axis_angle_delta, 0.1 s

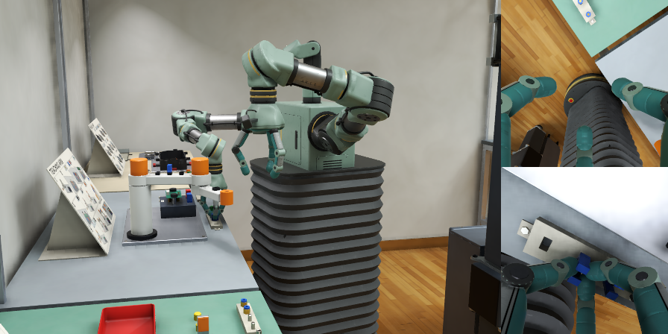R 341 -111 21, 0 0 -100, -19 -98 0, 5, tips 0 -14 145, 6 6 143, -6 6 142. L 418 520 298, 0 0 -100, 96 -27 0, 62, tips 0 38 146, 34 -19 147, -34 -19 147. Base. Camera 874 1616 522, -36 -92 -18, -93 36 -1

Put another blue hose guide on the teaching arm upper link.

right position: 0.1 0.1 1.3; rotation: 0.96 -0.27 0.10 0.2; gripper: 0.0; thumb: 0.0 0.8 -0.4; index: -0.7 -0.7 -0.4; middle: 0.7 -0.6 -0.4
left position: 0.0 0.0 0.0; gripper: 6.1; thumb: 0.0 0.0 0.0; index: 0.0 0.0 -0.1; middle: 0.0 0.1 0.0
base: 0.0 0.0 0.0
